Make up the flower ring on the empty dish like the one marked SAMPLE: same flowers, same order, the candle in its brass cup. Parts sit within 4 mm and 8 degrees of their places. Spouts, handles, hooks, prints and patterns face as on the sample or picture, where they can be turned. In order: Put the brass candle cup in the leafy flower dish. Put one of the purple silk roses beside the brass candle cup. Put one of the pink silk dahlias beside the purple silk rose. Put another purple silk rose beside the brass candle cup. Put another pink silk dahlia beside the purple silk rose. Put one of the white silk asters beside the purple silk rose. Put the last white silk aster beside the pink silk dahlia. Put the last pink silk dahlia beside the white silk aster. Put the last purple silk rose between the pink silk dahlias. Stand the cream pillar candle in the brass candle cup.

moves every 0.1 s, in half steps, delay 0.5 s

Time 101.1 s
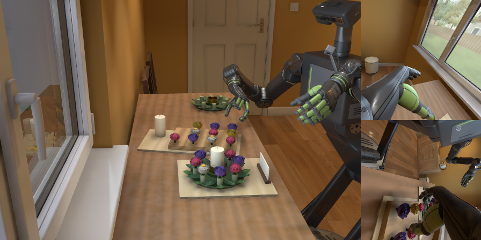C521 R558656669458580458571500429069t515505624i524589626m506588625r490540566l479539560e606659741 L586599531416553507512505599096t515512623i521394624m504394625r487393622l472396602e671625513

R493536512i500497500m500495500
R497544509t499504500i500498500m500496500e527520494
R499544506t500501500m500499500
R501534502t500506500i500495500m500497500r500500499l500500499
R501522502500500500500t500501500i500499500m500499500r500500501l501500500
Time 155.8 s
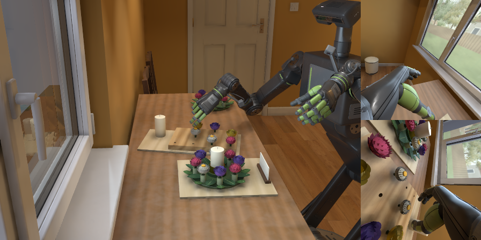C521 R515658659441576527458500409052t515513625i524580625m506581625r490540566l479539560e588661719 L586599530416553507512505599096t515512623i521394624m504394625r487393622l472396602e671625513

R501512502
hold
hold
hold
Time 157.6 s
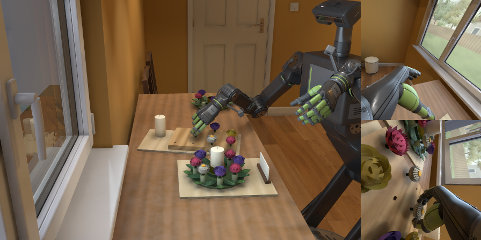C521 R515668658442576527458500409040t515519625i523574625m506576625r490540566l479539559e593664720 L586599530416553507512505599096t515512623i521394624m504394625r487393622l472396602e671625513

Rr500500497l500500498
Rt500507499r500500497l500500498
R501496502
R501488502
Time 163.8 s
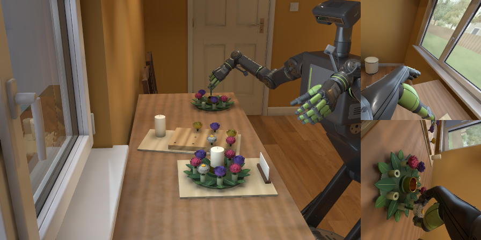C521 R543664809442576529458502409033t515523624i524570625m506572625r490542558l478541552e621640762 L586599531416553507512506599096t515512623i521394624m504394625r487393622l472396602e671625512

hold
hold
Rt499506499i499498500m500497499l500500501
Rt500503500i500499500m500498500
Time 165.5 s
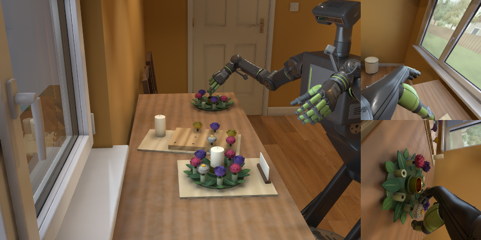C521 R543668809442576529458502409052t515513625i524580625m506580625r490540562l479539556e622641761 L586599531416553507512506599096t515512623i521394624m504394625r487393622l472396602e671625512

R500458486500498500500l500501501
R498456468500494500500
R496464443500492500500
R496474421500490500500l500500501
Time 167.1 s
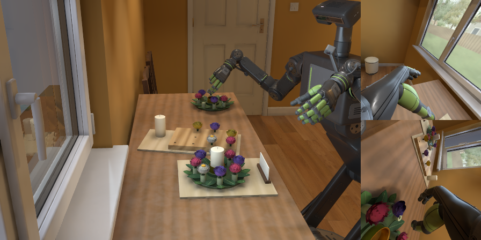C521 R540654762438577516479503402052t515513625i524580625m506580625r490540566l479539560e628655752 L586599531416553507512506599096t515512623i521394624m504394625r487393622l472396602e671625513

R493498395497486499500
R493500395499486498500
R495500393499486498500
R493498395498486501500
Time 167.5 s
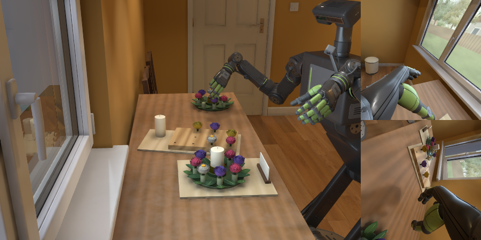C521 R538654738437577509489503401052t515513625i524580625m506580625r490540566l479539560e627658749 L586599531416553507512506599096t515512623i521394624m504394625r487393622l472396602e671625513

R493498395498484501500
R493498395498484501500
R493498395497486499500e445500479
R491498396499486498500e440502470
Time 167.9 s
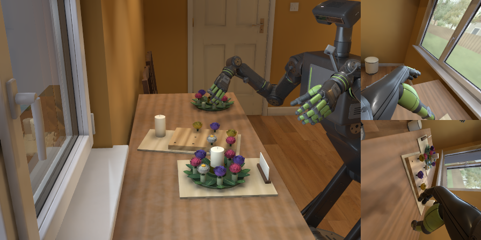C521 R537654715437578502500502400052t515513625i524580625m506580625r490540566l479539560e621658748 L586599531416553507512506599096t515512623i521394624m504394625r487393622l472396602e671625513

R491498396500486500500e440502463
R491498396498486501500e440504456
R493498395497484499500e440510446
R492500397497484499500e441510436
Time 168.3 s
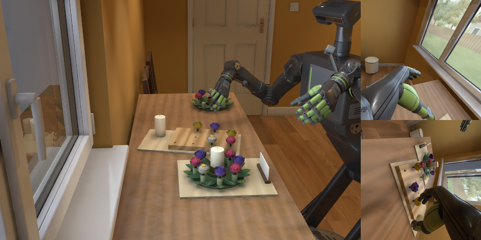C521 R535654692437578495510502401052t515513625i524580625m506580625r490540566l479539560e612658745 L586599531416553507512506599096t515512623i521394624m504394625r487393622l472396602e671625512

R493500402498486501500e449508433
R494500411498488501500e457506438
R495500424498490501500e465504444
R497504437500492500500
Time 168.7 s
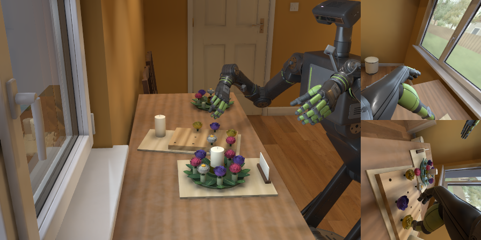C521 R533654669439578488520501402052t515513625i524580625m506580625r490540566l479539560e598658736 L586599531416553507512506599096t515512623i521394624m504394625r487393622l472396602e671625512

R497506452500494500500
R498506468497494499500
R501504483
hold
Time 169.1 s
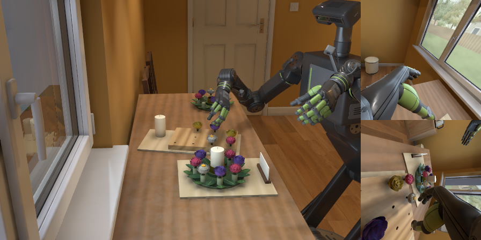C521 R532654648440578482530501405052t515513625i524580625m506580625r490540566l479539560e589660722 L586599530416553507512505599096t515512623i521394624m504394625r487393622l472396602e671625512

hold
R501498502
hold
R501504502
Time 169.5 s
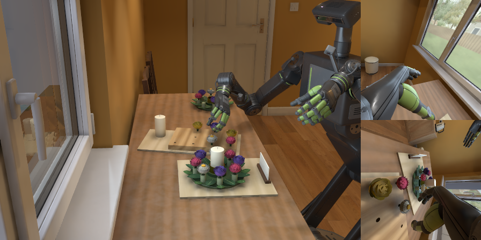C521 R531656638442579479534500406052t515513625i524580625m506580625r490540566l479539560e586660716 L586599530416553507512505599096t515512623i521394624m504394625r487393622l472396602e671625512

R503520505
R504536507
R503542505
R502542503
R502534503
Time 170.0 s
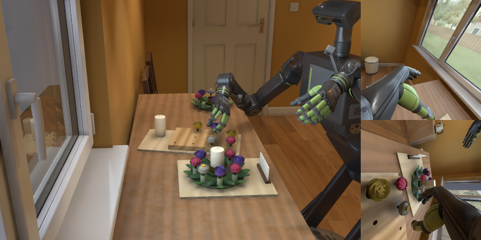C521 R531656638442578478535500406052t515513625i524580625m506580625r490540566l479539560e586660716 L586599530416553507512505599096t515512623i521394624m504394625r487393622l472396602e671625512

R501522502
R501510502
hold
hold
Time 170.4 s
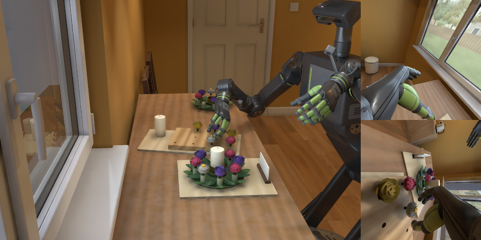C521 R531665638442579479535500406052t515513625i524580625m506580625r490540566l479539560e591663718 L586599530416553507512505599096t515512623i521394624m504394625r487393622l472396602e671625512

hold
hold
R503498505
hold
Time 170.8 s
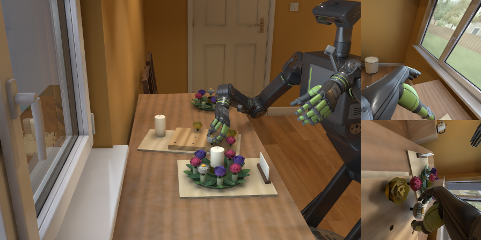C521 R531668638442578479535500406052t515513625i524580625m506580625r490540566l479539560e592664719 L586599530416553507512505599096t515512623i521394624m504394625r487393622l472396602e671625512

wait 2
Rt500508500i500492500m500492500
Rt500503500i500499500m500498500
Rt500501500i500499500m500499500
Rt500504500i500495500m500495500
Ri500495500m500495500
Ri500495500m500495500
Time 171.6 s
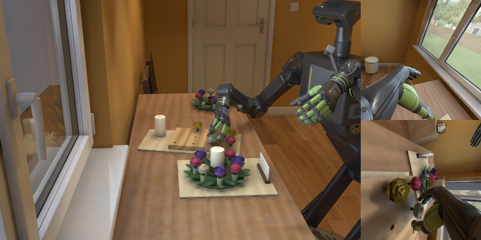C521 R532668639442578479535500406049t515514625i524578625m506579625r490540566l479539560e593664719 L586599530416553507512505599096t515512623i521394624m504394625r487393622l472396602e671625512

Rt500503499i499500500m500499499
Rt500507499i499498500m500497499r500500499l500500498
Rt501512498i499496499m500495498r500500497l501500497
Ri500495499m500494498
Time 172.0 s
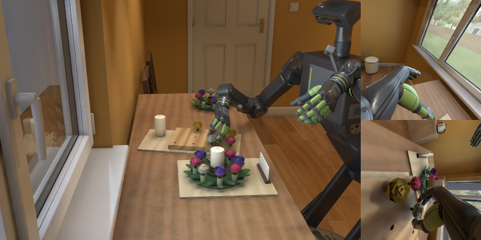C521 R532668639442578479535500406041t515518625i524573625m506574626r490540566l479539560e593664719 L586599530416553507512505599096t515512623i521394624m504394625r487393622l472396602e671625512

Ri500494499m500493498r500500497l501501497
Rt500507499i500496499m500495499r500500497
Rl500500498
Rt500508499r500500497l500500498
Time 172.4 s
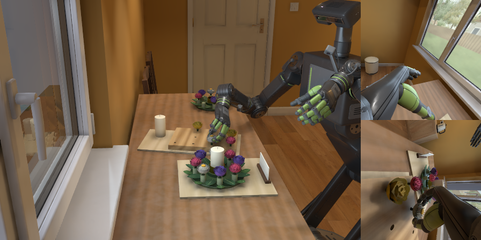C521 R532669639442578479535500406038t515520624i523572625m506574625r490540565l479539558e593664719 L586599530416553507512505599096t515512623i521394624m504394625r487393622l472396602e671625512

Ri500498500l500500498
R501496502
R501486502r499501498l500501498
R502476503
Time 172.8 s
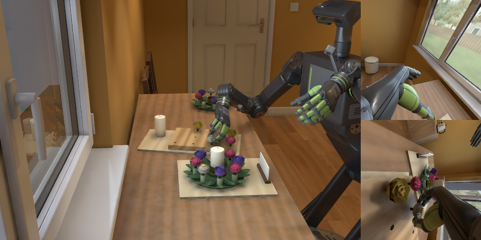C521 R532668639442578479535500406036t515520624i524571625m506572625r491540561l479540555e593664719 L586599530416553507512505599096t515512623i521394624m504394625r487393622l472396602e671625512

R501464504i499496499m500495499e486494493
R500456507r500501499l500501499
R501450516500502500500
R500450536500504500500
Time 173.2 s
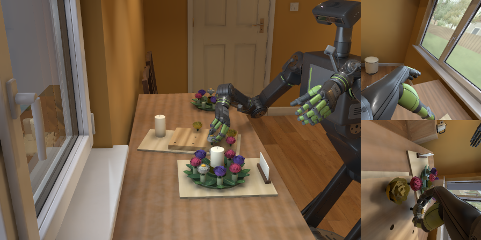C521 R532668639442578479535500406035t515521624i524571625m506572625r490540559l479540553e592664719 L586599530416553507512505599096t515512623i521394624m504394625r487393622l472396602e671625512

R501456564500506500500t500508499i500497500r500502499
R501464585500508500500
R501474600500508500500e530484564
R501484607500510500500t500509498i500496499e542488563
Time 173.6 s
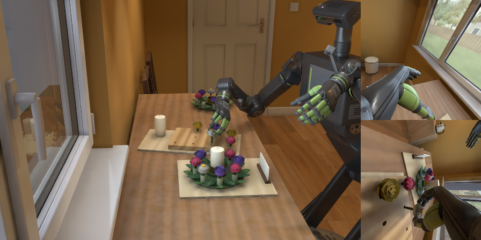C521 R532659640442578479534500406035t515521625i523570625m506571625r490541557l478541552e589662719 L586599530416553507512505599096t515512623i521394624m504394625r487393622l472396602e671625512

R500490610500510500500t500510498m500495499e549488564
R499494611500510500500t500511498i500495499m500494499e551488560
R500496613502510499500e551488552
R500500610502510499500e551492541
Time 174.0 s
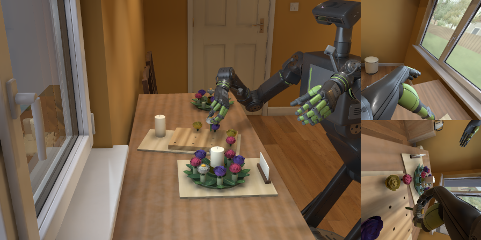C521 R531651657440578482529500404034t515521625i524570625m506571625r490543556l478542551e591657730 L586599531416553507512505599096t515512623i521394624m504394625r487393622l472396602e671625512

R500500610500510500500t501510498e548494533
R499500611500512500500t501509498i499497499e544496526
R500498613503512501500m500496499e538496521
R499498611503510501500t501508499
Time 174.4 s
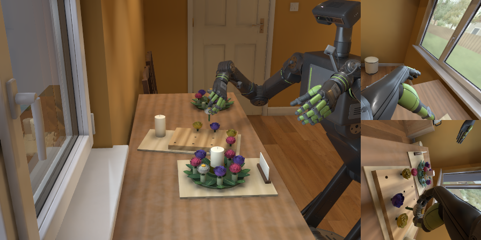C521 R531650681439578486522500402033t515522624i524569625m506571625r490543556l478542551e602655742 L586599531416553507512505599096t515512623i521394624m504394625r487393622l472396602e671625512

R499500611502510499500i500497500
R499500611502512499500t501510498i500496500m499495499
R500500610500512500500
R500500610500510500500t501508498i500497499
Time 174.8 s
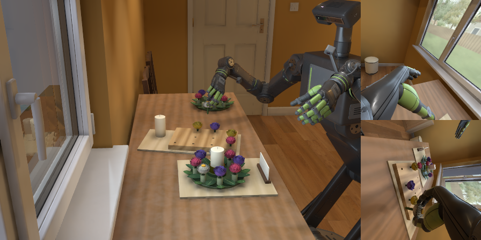C521 R531650705438578491514500401033t515522624i524569625m507571625r490543556l478542551e612654748 L586599531416553507512505599096t515512623i521394624m504394625r487393622l472396602e671625513

R499500611502510499500t500506499m500496499
R498500609502512499500r500500501
R499506608502512499500t500507499r500499501l500500501
R500510605503510501500t501509499m500496499
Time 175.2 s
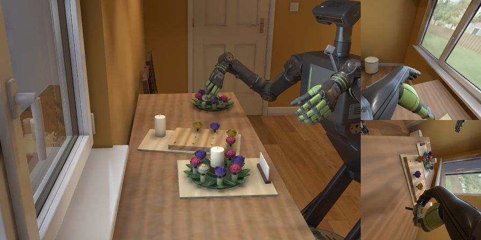C521 R531650729438578495507499400033t515522624i524570625m506571625r490543556l478542551e616652752 L586599531416553507512506599096t515512623i521394624m504394625r487393622l472396602e671625513

R501512595502510499500
R498516585502510499500r499501499l500500499
R499522568
R500528550501506502500t500507499
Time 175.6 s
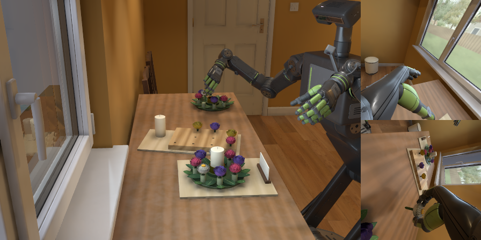C521 R531651753438578500499499400033t515522624i524569625m506571625r490543557l478542551e617648755 L586599531416553507512506599096t515512623i521394624m504394625r487393622l472396602e671625513

R501526531t500506499i499498500m500497499r500500501l501500501
R502522513t500504499i500499500r500499502l501499502
Rr500499503
R501502497502502499500t500505499r500499502l501499502
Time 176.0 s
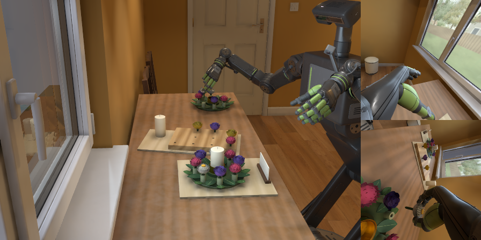C521 R530655771438578504494500400033t515522625i524569625m506571625r490543556l478542551e616643758 L586599531416553507512506599096t515512623i521394624m504394625r487393622l472396602e671625513

R501498497
Rt500507499i499498500
hold
hold
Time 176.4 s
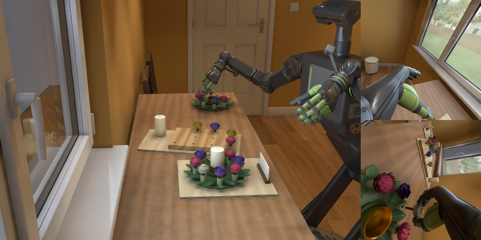C521 R530660776437578505492500400034t515521625i524570625m506571625r490542558l478541553e616644758 L586599531416553507512506599096t515512623i521394624m504394625r487393622l472396602e671625513

R501496497r500500499l500500499
R499496496
Rt500506499
R501498497
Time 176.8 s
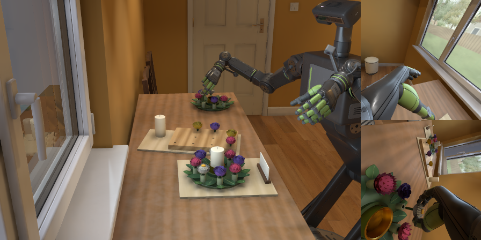C521 R530660776438578506491500400034t515521624i524570625m506571625r490542560l479540554e616644758 L586599531416553507512506599096t515512623i521394624m504394625r487393622l472396602e671625513

Rr500500501l500500501
hold
R503500498502498499500
R504502495505498497500
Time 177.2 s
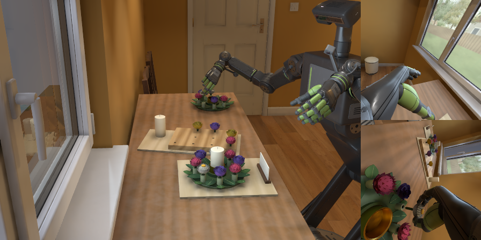C521 R530660775438578506491500400034t515521624i524570625m506571625r490542559l478540553e616644758 L586599531416553507512506599096t515512623i521394624m504394625r487393622l472396602e671625513

R504508495506500498500
R502514496
R502518499
R500518500
R500518500
R501518497
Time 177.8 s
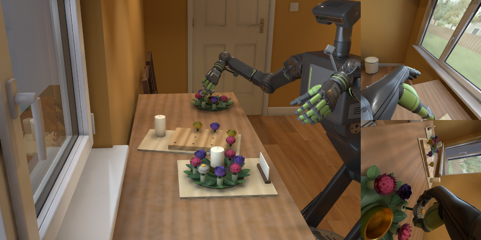C521 R531661775439579508492503400034t515521624i524570625m506571625r490542560l478540554e616644758 L586599531416553507512506599096t515512623i521394624m504394625r487393622l472396602e671625513

R501516497
R502510499
R502504499
hold
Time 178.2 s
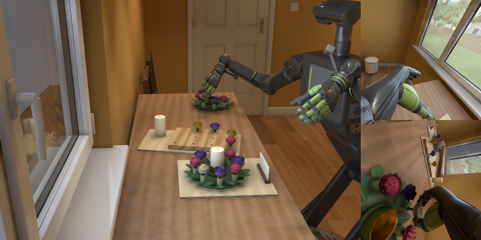C521 R531665775439579508492503400034t515521624i524570625m506571625r490542560l478540554e617646757 L586599531416553507512506599096t515512623i521394624m504394625r487393622l472396602e671625513

hold
Rt500505499m500497499l501500500
Rt500502500i500499500m500499500
Rt500499500i500501500m500501500l499500500
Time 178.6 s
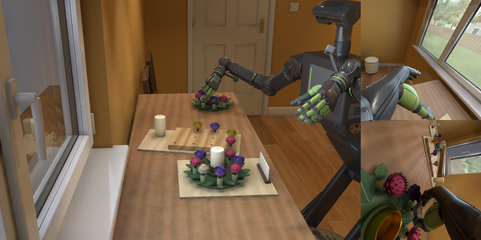C521 R531668775439579508491503400034t515521624i524570625m506571625r490542560l478540554e617647756 L586599531416553507512506599096t515512623i521394624m504394625r487393622l472396602e671625513

Rt500498500i500503500m500503500l499500500
Rt500496500i500505500m500505500
Rt500492500i500509500m500508500r500500502l501500502
Rt500494500r500498503
Rr500498503
Rr500499503l500500502
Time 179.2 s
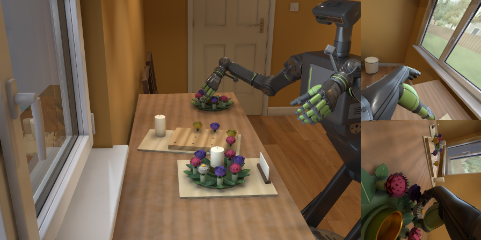C521 R531668775439579508492503400036t515520625i524571626m506572626r490542560l478540554e617647756 L586599531416553507512506599096t515512623i521394624m504394625r487393622l472396602e671625513

hold
Rr500500502
R500492500r500500502l501500501
R500482500l501500501
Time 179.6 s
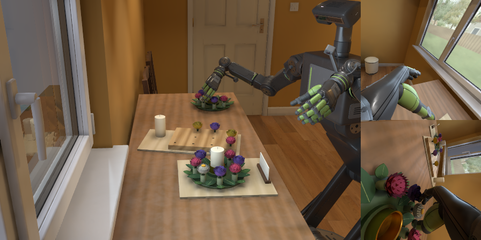C521 R531668775439579508492503400051t515513625i524579626m506580626r490541562l478540556e617647756 L586599531416553507512506599096t515512623i521394624m504394625r487393622l472396602e671625513

R502470499
R502462496l500500501
R503458483500496500500
R504456466500490500500l500499501
R509464444500484500500
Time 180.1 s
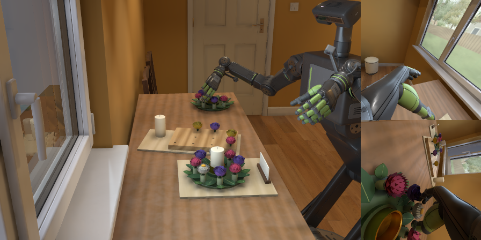C521 R531667775439579508492503400052t515513625i524580626m506581626r490540566l478540558e617646756 L586599531416553507512506599096t515512623i521394624m504394625r487393622l472396602e671625513

R512474423499480498500
R514484405499476498500
R516486396498474501500e517508501
R518492392497472499500e520502506
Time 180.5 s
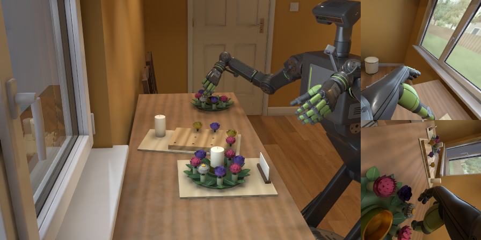C521 R531658772438579506495503400053t515513625i524580626m506581626r490540566l478540559e617645757 L586599531416553507512506599096t515512623i521394624m504394625r487393622l472396602e671625513

R518494392497472499500e509504499
R515496392497472499500
R515498392497472499500
R515498392498472501500
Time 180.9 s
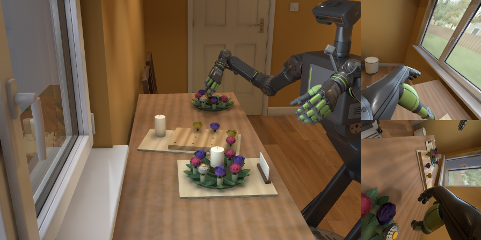C521 R534654752438579496511503401053t515513625i524580626m506581626r490540566l478539559e618647756 L586599531416553507512506599096t515512623i521394624m504394625r487393622l472396602e671625512

R515498392498472501500
R516498394497472499500
R516498394497472499500
R515498392497472499500
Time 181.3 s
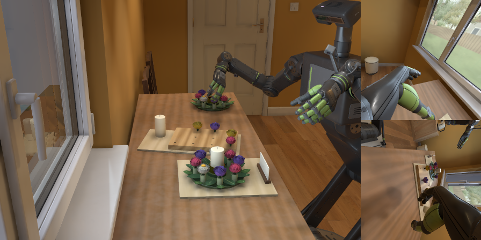C521 R537654729441579483531502405053t515513625i524580626m506581626r490540566l478539559e619649755 L586599531416553507512506599096t515512623i521394624m504394625r487393622l472396602e671625513

R513498393497472499500
R513498393498472501500
R514498395498472501500
R513498393497472499500
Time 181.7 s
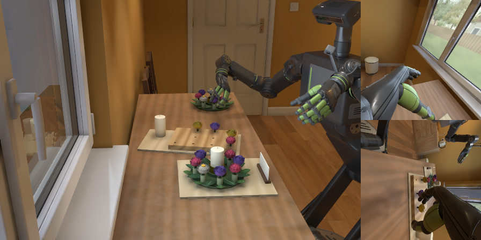C521 R541654705446579471550502413053t515513625i524580626m506581626r490540566l478539559e614650753 L586599531416553507512506599096t515512623i521394624m504394625r487393622l472396602e671625513

R513498393497472499500
R513500393498472501500
R513500393498474501500
R513500400497474499500
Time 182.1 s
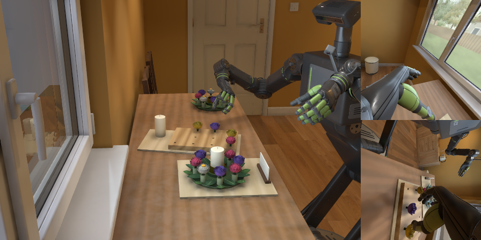C521 R544654682453579460567501425053t515513625i524580626m506581626r490540566l478539559e604649748 L586599531416553507512506599096t515512623i521394624m504394625r487393622l472396602e671625513

R512500409497476499500
R510502421498480501500
R510502436498484501500
R507504452498488501500
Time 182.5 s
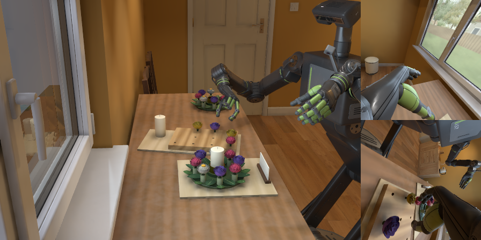C521 R547654658463579451580501440053t515513625i524580626m506581626r490540566l478539559e591652736 L586599531416553507512506599096t515512623i521394624m504394625r487393622l472396602e671625513

R507506467498490501500
R505506482
R501502494499498498500
hold
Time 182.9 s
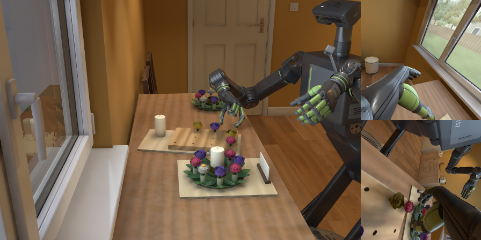C521 R550655640471578445589500454053t515513625i524580626m506581626r490540566l478539559e582654722 L586599530416553507512505599096t515512623i521394624m504394625r487393622l472396602e671625513

R502498503500500500500
R502498503
hold
hold
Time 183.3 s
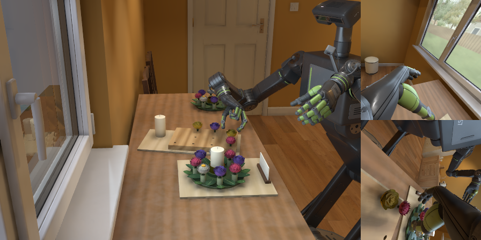C521 R550656635474578443591500458053t515513625i524580626m506581626r490540566l478539559e581654718 L586599530416553507512505599096t515512623i521394624m504394625r487393622l472396602e671625512

hold
R501498504
hold
R502500503
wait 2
R501516502
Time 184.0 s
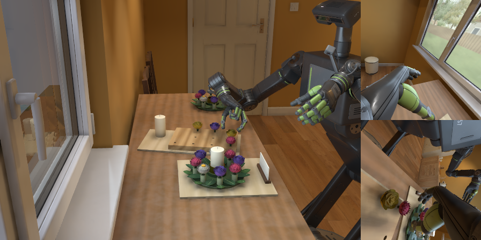C521 R550656635474578443591500458053t515513625i524580626m506581626r490540566l478539559e581654718 L586599530416553507512505599096t515512623i521394624m504394625r487393622l472396602e671625512

R499534503
R501544502
R502542503498500501500
R501534502
